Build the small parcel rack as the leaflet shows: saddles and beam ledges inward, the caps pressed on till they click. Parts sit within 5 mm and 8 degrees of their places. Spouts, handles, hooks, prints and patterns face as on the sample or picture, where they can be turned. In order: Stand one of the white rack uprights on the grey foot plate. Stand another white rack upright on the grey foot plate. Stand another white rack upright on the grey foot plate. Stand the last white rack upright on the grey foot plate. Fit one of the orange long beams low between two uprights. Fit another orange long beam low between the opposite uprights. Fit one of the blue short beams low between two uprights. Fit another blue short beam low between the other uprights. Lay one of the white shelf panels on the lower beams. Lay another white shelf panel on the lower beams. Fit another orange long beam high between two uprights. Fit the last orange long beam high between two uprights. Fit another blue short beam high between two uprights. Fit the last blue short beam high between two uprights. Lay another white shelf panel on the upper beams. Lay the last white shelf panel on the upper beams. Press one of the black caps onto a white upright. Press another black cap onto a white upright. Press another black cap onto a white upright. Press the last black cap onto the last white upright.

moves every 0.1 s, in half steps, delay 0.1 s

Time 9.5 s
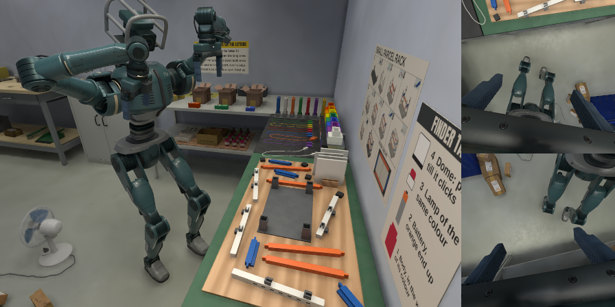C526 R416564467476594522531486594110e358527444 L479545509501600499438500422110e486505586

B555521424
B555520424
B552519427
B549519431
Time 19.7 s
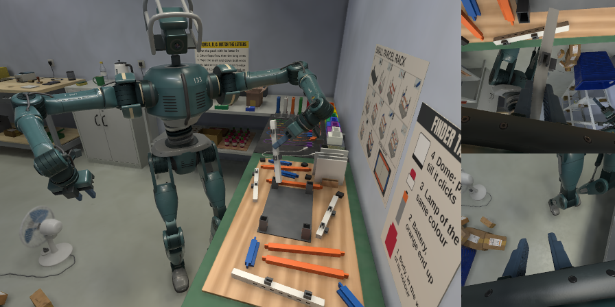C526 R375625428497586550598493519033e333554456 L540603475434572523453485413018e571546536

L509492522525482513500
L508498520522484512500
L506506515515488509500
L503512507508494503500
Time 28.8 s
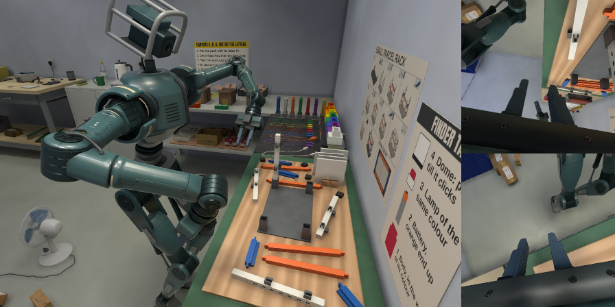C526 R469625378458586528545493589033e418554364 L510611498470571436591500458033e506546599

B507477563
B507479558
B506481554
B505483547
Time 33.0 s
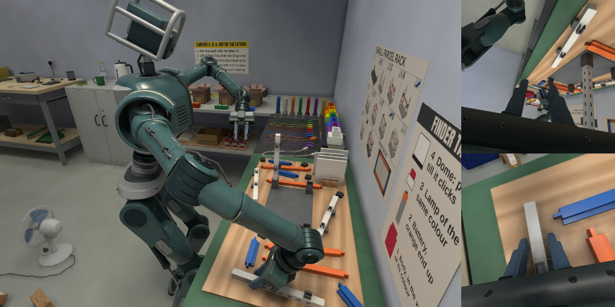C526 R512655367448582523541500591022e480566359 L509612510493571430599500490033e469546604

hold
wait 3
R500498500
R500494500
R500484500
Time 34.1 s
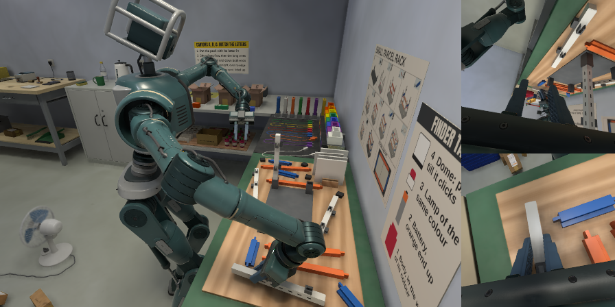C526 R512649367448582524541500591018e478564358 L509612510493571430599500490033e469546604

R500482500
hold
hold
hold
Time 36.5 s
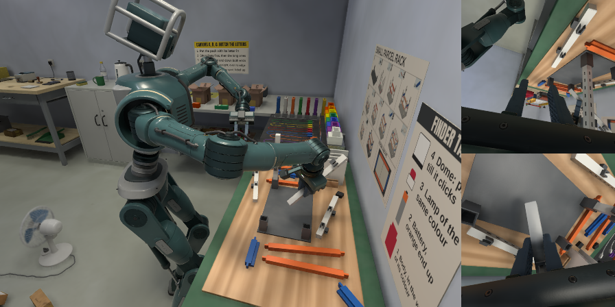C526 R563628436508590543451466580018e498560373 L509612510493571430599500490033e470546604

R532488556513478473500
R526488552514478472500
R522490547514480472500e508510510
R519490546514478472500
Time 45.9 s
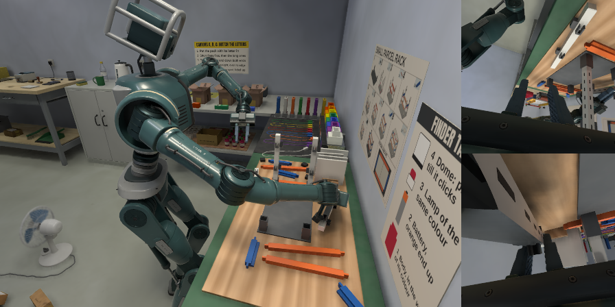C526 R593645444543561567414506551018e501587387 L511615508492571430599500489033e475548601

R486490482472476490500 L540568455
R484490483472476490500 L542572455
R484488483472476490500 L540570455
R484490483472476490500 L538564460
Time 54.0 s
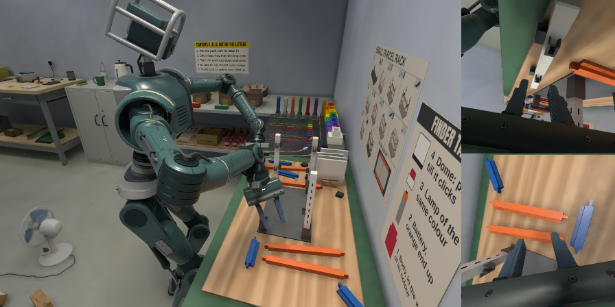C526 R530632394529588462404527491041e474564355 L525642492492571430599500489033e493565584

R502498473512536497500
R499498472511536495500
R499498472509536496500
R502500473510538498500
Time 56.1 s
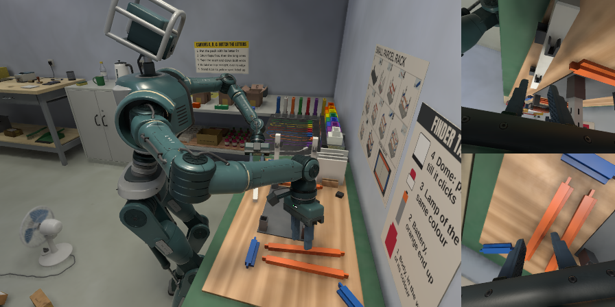C526 R546634379501598478460520589041e480565359 L525642492492571430599500489033e493565584

L500518500
L499530498
L499538498
L502538499
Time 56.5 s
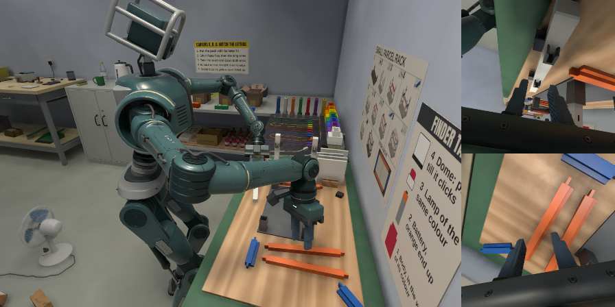C526 R545634379501598478460520589041e480564359 L525647492492571430599500489033e493569583

L501532502
L501520502
L500510500
L500504500
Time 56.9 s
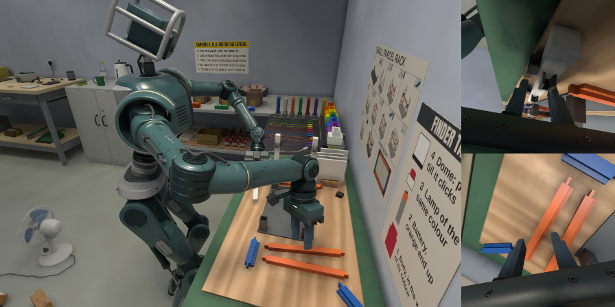C526 R545634379501598478460520589041e480564359 L525653492492570430599500489033e493573582

hold
L500500500
L500500500500498500467
hold
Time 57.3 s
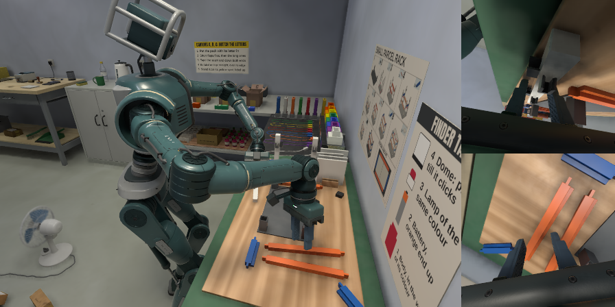C526 R545634379501598478460520589041e480564359 L525653492492571430599500489033e493573582

hold
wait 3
L500498500
L500496500
L500490500
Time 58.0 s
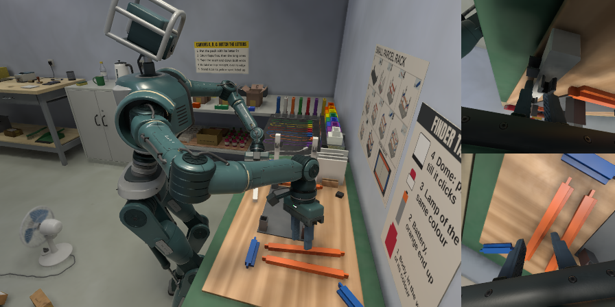C526 R545634379501598478460520589041e480564359 L525654492493570429599500490018e493573582

L500480500500502500500
L500470500
L500464500
L502470499
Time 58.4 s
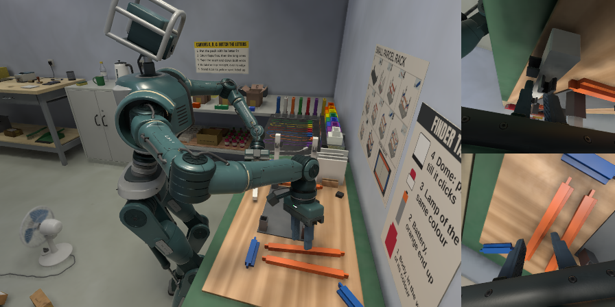C526 R546634379501598478460520589041e480564359 L525649492492571430599500489018e493568583

L500478500
L500488500
L500494500
hold
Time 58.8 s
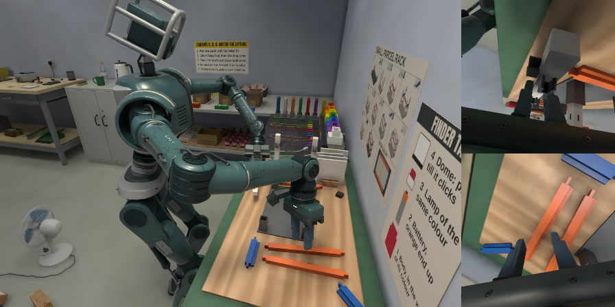C526 R546634379501598478460520589041e480564359 L525645492492571430599500489018e493567584

hold
hold
R500500500502506499500 L500494496500496504500
R502502499502510499500 L501486493501492508500
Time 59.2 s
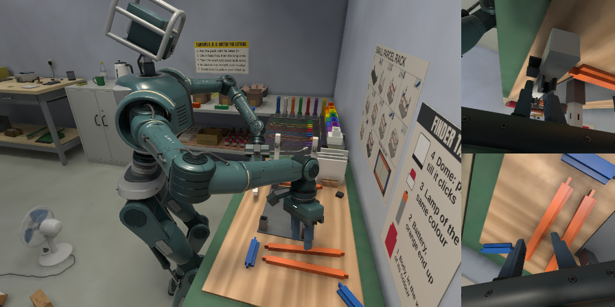C526 R546634379501598479461520590041e480565359 L525644492492571430599501490018e493566584

R504504498506518500500 L501472487504484514500
R504506500508528499500 L501462482504478520500e515454483
R504508498509532496500 L500456480504476524500
R504510498509532496500 L500454478504476526500
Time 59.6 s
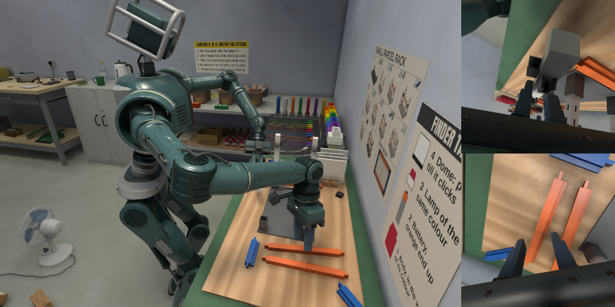C526 R546635379499599483476516596041e481565359 L525638489492572431599513502018e495560582

R503508497510534498500 L502454478504474526500
R506506498512534497500 L502454478506474526500
R506508498509534496500 L500454478506474526500
R506508498510534498500 L499452477504474526500
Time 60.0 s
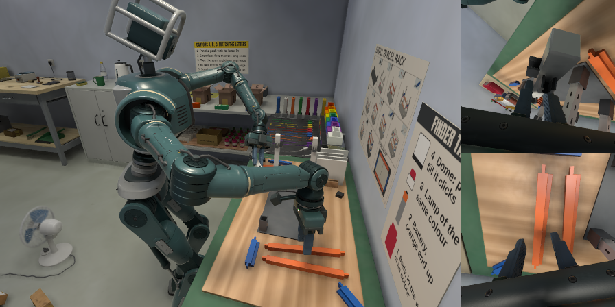C526 R547637378498600492505508600041e480566359 L525627483491573433591534525018e497547575

R506506498510532498500 L500452478504474524500
R506506498509530496500 L500454478504474524500
R501506497506522498500 L500454478504474526500
R500504500504512498500 L502454478504474526500
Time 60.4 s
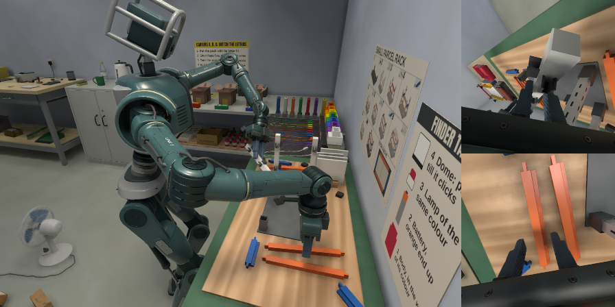C526 R548639378499600499527502596041e479567358 L525617478490574434575549544018e497537571

R503500501502506499500 L501454476506476524500
L498458475506476524500
R500500500 L500466470504474526500
L501478465504474526500
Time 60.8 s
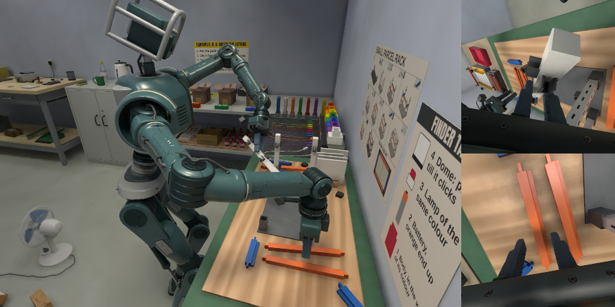C526 R549639378500600499529501596041e479567358 L525608472489575435554559559018e497529564

L500488459504474524500
L499494455504474524500e506482448
L501496454504474526500e507484443
L501494454506474526500e505490450
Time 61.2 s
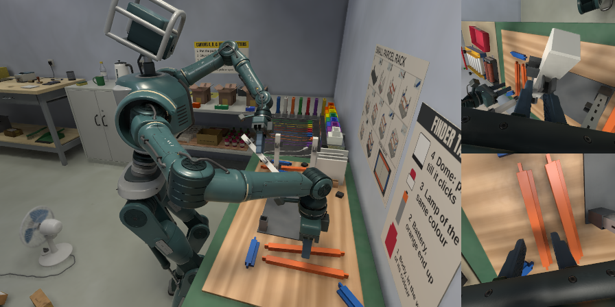C526 R549639378500600499529501596041e479567358 L525607463487575435529565570018e498525553

L501494454506474524500e504494453
L500494452504474524500
L501494454504474524500
L501494454504474524500
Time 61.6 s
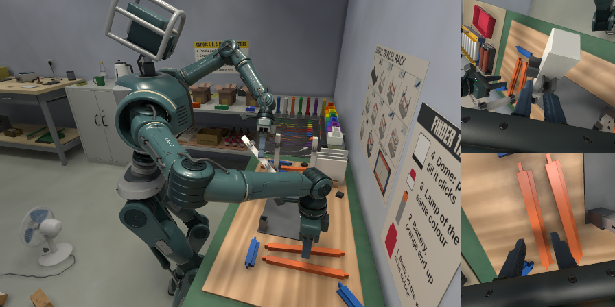C526 R549639378500600499529501596041e479567358 L525606452485575436501565576018e499524542

L499494455506474524500
L498494453506474526500
L500494452504474526500
L502494452504474524500
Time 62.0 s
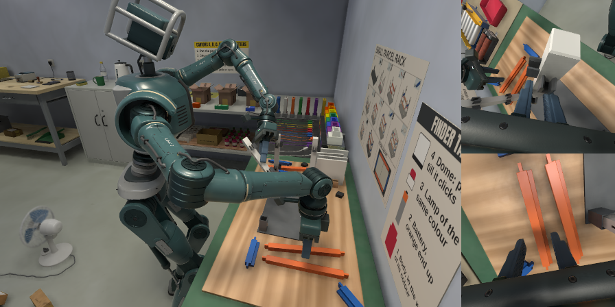C526 R549639378500600499529501596041e479567358 L524605443484575436477560577018e499523534

L500494452504474524500e502514464
Re502492499 L500494452504474524500e506520474
L502494454504474524500e506522474
L501494454506474526500e506524472
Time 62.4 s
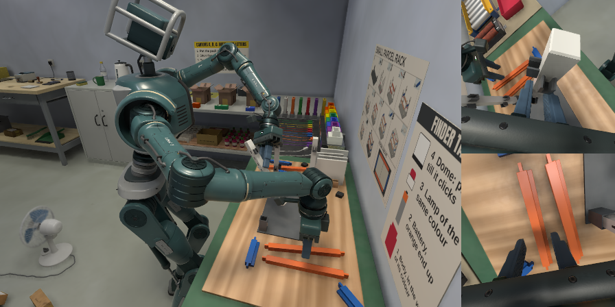C526 R549639378500600499529501596041e479566358 L524604432482574435448549570018e499527524

L501494454506474526500e506528474
L500494459504472526500e506526478
L501494471504474524500e505522487
L500494480504474524500e507520495
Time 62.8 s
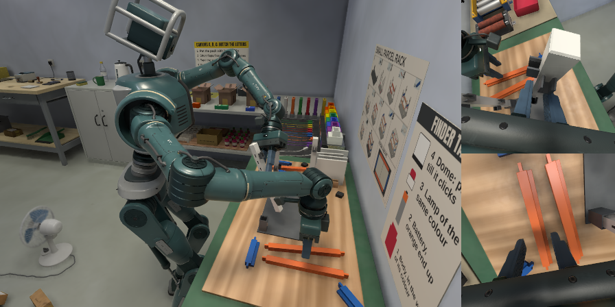C526 R549639378500600499529501596041e479566358 L524603423480573435427534560018e500533519

L499496487504474526500e507518501
L498496490504474526500e508516503
L499496492506474526500e506516504
L501496491506474524500e504512498
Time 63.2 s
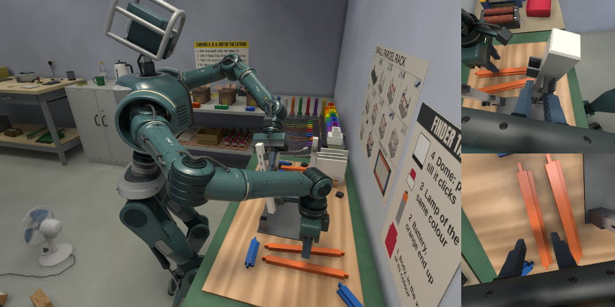C526 R549639378500600499529501596041e479566358 L524602420479572434412515544018e502536519

L500498489506476524500e500506494
L499502492504480520500
L498508496501486513500
L499514498500492506500
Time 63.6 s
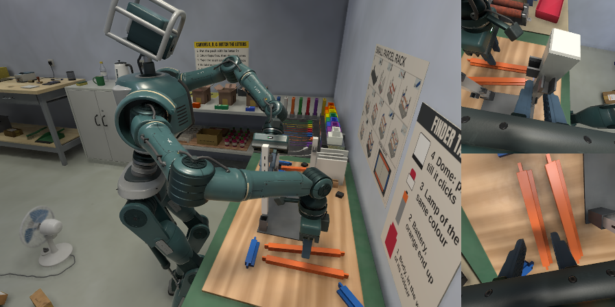C526 R549639378500600499529501596041e479566358 L524602418479571433405501531018e502537518

L502514499e505516502
L500508500e508518508
L501502502e505510507
hold
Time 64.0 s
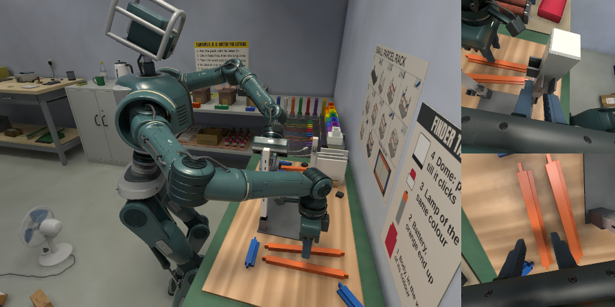C526 R549639378500600499529501596041e479566358 L524605418479571433404500529018e503540519

hold
L500502500
L500506500
L500510500
L500514500
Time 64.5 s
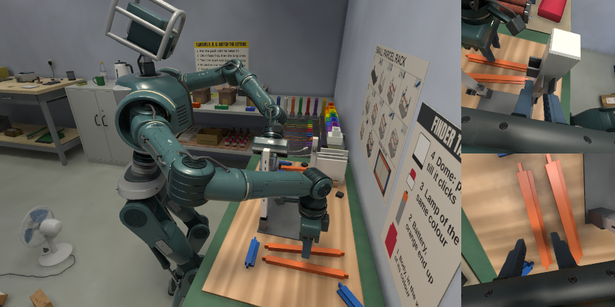C526 R549639378500600499529501596041e479566358 L524606418479571433404500529018e503541518

L500516500500498500500
L500516500
L498520501
L500526500
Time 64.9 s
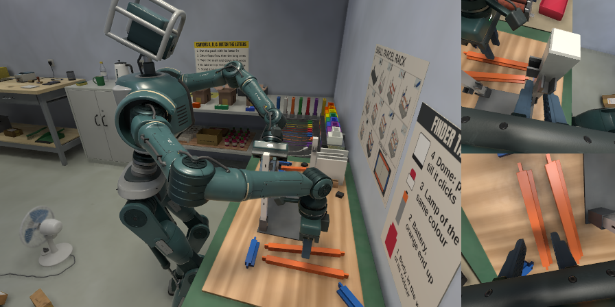C526 R549639378500600499529501596041e479566358 L524609418480571433404500529018e503543518

L500532500
L500534500e506532500
L498530501e506530504
L501522502
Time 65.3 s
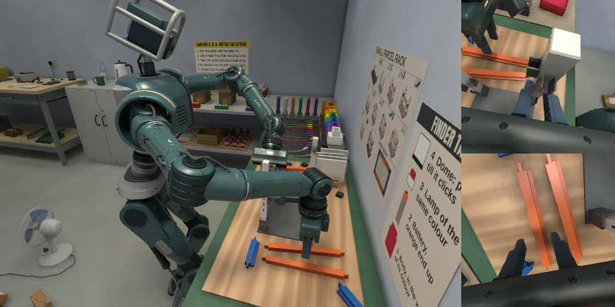C526 R549639378500600499529501596041e479566358 L524616418480571433404500529018e504548518

L501514502
L500506500
hold
hold
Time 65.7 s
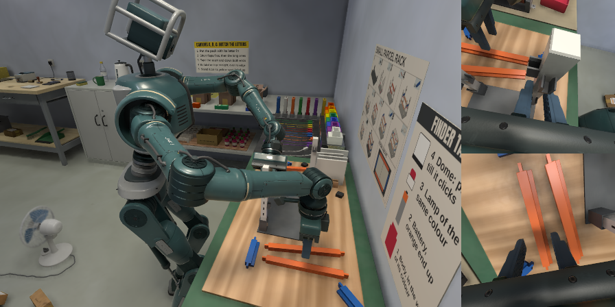C526 R549639378500600499529501596041e479566358 L524619418480571432404500529018e504551518

L500502500500500500515
hold
hold
hold
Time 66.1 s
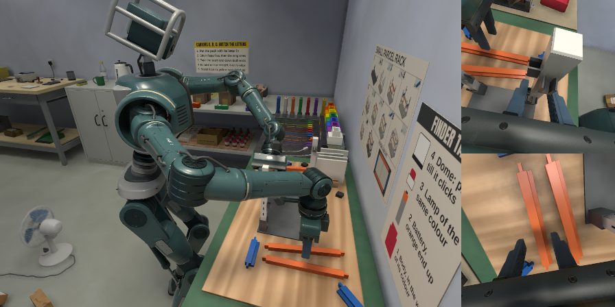C526 R549639378500600499529501596041e479566358 L524619418480571433404500529033e504551518

hold
hold
hold
hold
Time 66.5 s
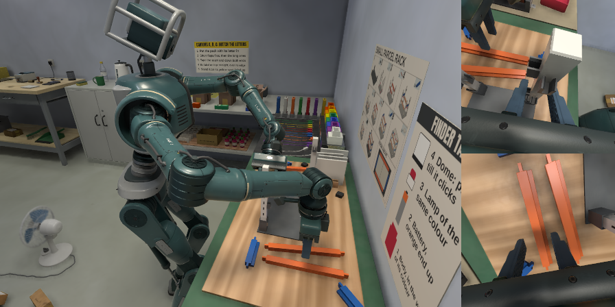C526 R549639378500600499529501596041e479566358 L524619418480571432404500529033e504551518

hold
hold
hold
hold
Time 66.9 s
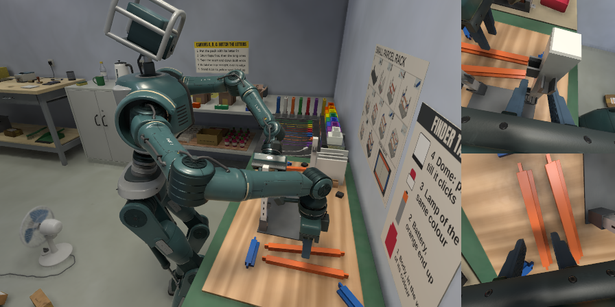C526 R549639378500600499529501596041e479566358 L524619418480571432404500529033e504551518

hold
hold
hold
hold
